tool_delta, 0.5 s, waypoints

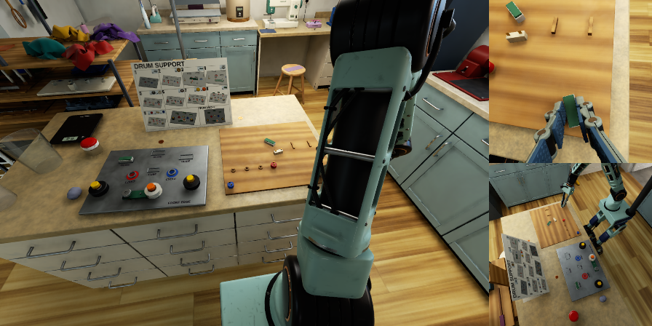R 301 570 479, -23 88 41, 87 0 50, 19. Base. Camera 611, 0 74 67, 100 0 0

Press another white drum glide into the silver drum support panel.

R511498484500500500490
